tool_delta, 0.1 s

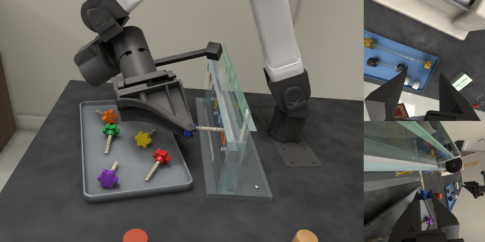R 35 282 431, 37 51 -77, 2 -84 -54, 26. L -29 249 -83, 6 100 0, 18 -1 -98, 75. Camera 357, 5 53 85, 100 -9 0

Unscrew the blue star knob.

R502499505506503507524 L500500500
